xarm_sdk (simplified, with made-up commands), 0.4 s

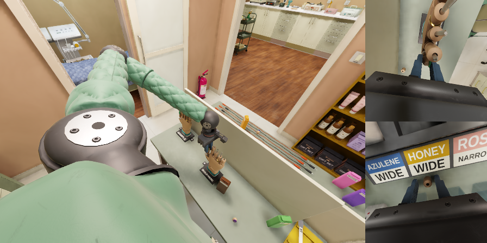R 872 -730 837, 0 0 -100, 0 100 0, 39. L 489 335 991, -1 -13 -99, -100 3 0, 18. Base. Head 53 46. Camera 114 63 1676, 41 55 -72, 80 -60 -1
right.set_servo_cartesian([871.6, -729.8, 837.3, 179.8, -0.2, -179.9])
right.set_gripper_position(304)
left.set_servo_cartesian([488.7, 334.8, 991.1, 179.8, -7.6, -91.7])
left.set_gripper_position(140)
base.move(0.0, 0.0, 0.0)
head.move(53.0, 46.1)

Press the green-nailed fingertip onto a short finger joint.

right.set_servo_cartesian([871.0, -729.7, 837.8, 179.8, -0.2, -179.9])
left.set_servo_cartesian([487.8, 334.8, 992.2, 179.8, -7.8, -91.7])
left.set_gripper_position(3)
base.move(-0.1, 0.2, 0.0)
head.move(52.9, 46.0)
